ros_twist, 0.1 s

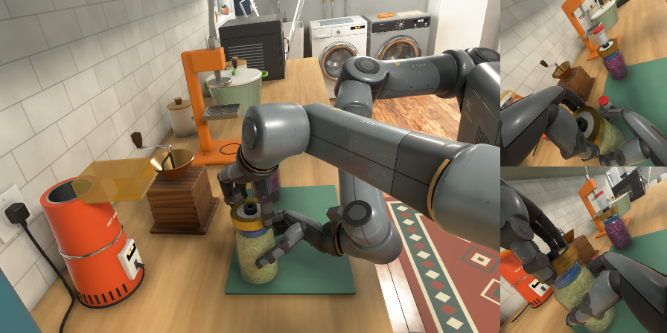R 533 208 80, 84 43 -34, 46 -89 0, 74, tips 17 2 125, 28 92 127, 6 92 125, -17 91 121. L 537 207 163, 1 1 -100, -80 59 0, 67, tips 16 -4 124, 27 -87 125, 6 -89 124, -13 -41 57. Camera 348 691 542, 31 -82 -48, -95 -28 -12

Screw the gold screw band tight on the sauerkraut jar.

right_twist: {linear: {x: 0.000, y: 0.000, z: 0.000}, angular: {x: 0.00, y: 0.00, z: 0.00}}
right_gripper: {position: 0.059}
right_thumb: {thumb_x: 0.000, thumb_y: 0.000, thumb_z: 0.000}
right_index: {index_x: 0.000, index_y: 0.009, index_z: -0.010}
right_middle: {middle_x: 0.000, middle_y: 0.000, middle_z: -0.010}
right_ring: {ring_x: 0.000, ring_y: 0.000, ring_z: 0.000}
left_twist: {linear: {x: -0.001, y: 0.006, z: -0.002}, angular: {x: 0.02, y: 0.08, z: -1.68}}
left_gripper: {position: 0.052}
left_thumb: {thumb_x: 0.000, thumb_y: 0.000, thumb_z: 0.000}
left_index: {index_x: 0.000, index_y: 0.000, index_z: 0.000}
left_middle: {middle_x: 0.000, middle_y: 0.000, middle_z: 0.000}
left_ring: {ring_x: 0.000, ring_y: 0.000, ring_z: 0.000}
